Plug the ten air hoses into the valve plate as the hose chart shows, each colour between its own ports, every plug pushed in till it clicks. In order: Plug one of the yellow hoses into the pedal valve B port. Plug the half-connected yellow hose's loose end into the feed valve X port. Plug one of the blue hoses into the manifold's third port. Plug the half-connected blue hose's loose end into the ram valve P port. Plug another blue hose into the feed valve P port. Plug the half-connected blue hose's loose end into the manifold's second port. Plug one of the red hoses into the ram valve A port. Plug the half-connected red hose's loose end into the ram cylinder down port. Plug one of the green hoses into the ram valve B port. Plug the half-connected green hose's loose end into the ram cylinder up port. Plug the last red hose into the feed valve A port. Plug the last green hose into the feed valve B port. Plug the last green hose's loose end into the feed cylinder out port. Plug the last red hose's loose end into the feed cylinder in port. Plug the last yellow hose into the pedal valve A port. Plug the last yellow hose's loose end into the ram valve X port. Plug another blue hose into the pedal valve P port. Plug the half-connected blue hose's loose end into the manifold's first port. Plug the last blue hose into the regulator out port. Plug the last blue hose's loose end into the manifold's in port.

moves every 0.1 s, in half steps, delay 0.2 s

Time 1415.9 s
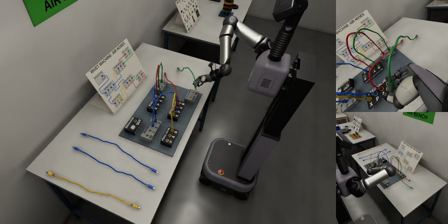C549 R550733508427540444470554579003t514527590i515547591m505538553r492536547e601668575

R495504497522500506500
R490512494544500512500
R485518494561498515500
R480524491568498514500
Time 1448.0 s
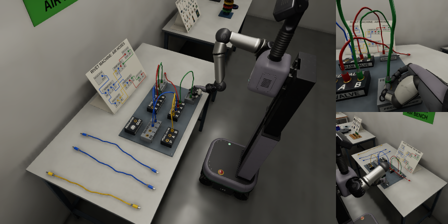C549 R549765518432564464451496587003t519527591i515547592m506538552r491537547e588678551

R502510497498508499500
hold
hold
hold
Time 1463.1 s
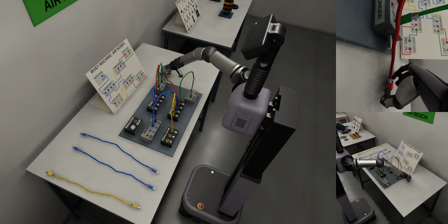C549 R507776584494588546401500488014t514520591i514558592m506536562r492534555e569689525

Ri501494500
Rt501502500i501494500
Ri500494500
Rt500503500i500494500
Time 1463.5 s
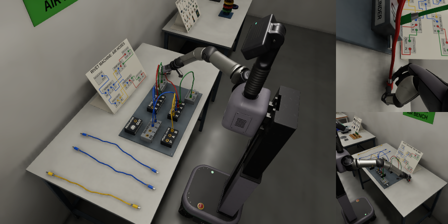C549 R507776584494588546401500488006t514525591i515550592m506536562r492534555e569689525

R501498498t500504498i501495497
Rt501515491i503486489m500500498r500500498
Rt503524483i505479481m500500497
Rt504526482i506478480r500500497
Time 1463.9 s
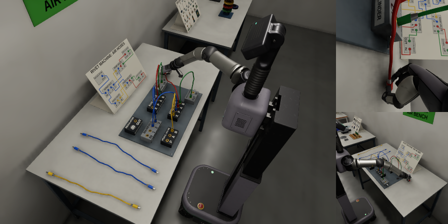C549 R507776584494588546401500488004t515525591i515547592m506536562r492534555e569689525

Rt504528481i506476479m500500497
Rt503528480r500500498
Rt503528479m500500497r500500498
Rr500500498
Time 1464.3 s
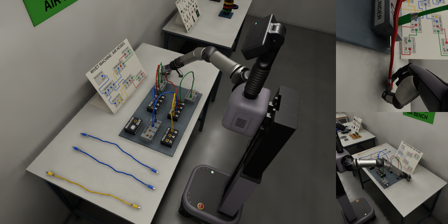C549 R507776584494588546401500488003t516526591i515547592m506536558r492534552e569689525

hold
Rm500500497r500500498
hold
hold
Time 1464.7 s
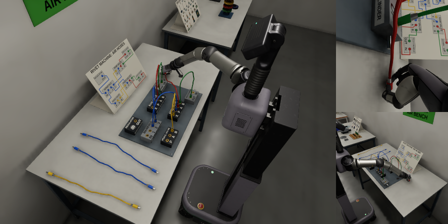C549 R507776584494588546401500488003t516527591i515547592m506536555r492534549e569689525

R501480498m500501499r500501499
R499458497497498501500
R499426497492500502500
R502408492482500503500
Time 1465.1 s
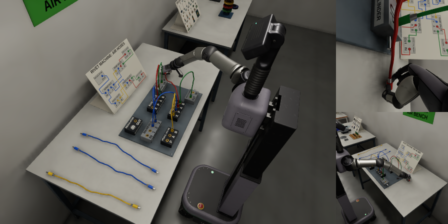C549 R507774584494589546401500488003t517527592i515547592m506537553r492535548e569686525

R511406481468502507500t501527478i506475478r500501499e496428484
R520418465456504509500e503436490
R526434451447506508500
R531448442444506509500
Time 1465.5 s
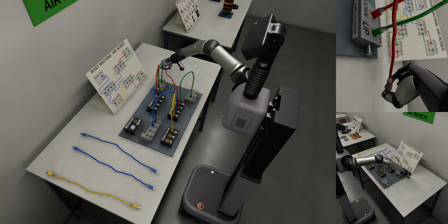C549 R508760581491594532401495488003t517527592i516547592m506537553r492535547e569675524

R536460433444508509500
R539466428443510511500
R543472426444512509500
R546476425444512509500
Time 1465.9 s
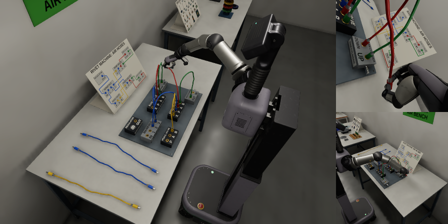C549 R514752569486599497401486497003t517527592i516548592m506537553r492536547e573667524

R549482424447514508500
R551484423447514508500
R555488425448516507500e545478510
R559492426448518507500e546480508
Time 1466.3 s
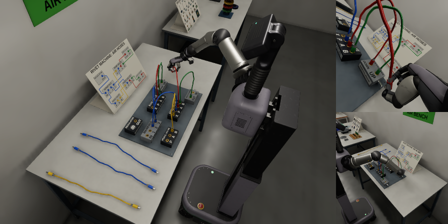C549 R521749557480594472402482509003t517527592i516548592m506537553r492536547e581661526

R564496426450520506500
R569498429453522505500
R576500433454524503500
R580500438457526503500
